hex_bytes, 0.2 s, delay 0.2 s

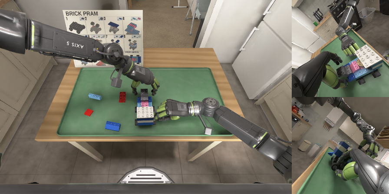R 54 561 273, -70 71 -1, -71 -70 -2, 12, tips 15 33 125, 23 60 125, 6 60 125, -10 40 66, -21 39 59. L -5 473 354, 1 100 0, -100 1 -7, 60, tips 15 -8 125, 23 -84 126, 6 -83 126, -10 -40 59, -22 -40 53. Base. Head 0 55. Camera 594, 0 82 57, 100 0 0

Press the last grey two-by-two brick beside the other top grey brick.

8038027F6800800800E658008008008008008008008008008008008008008008008028037E78008008002958008008008008008008008008008007FA8128027FF816800800800800800
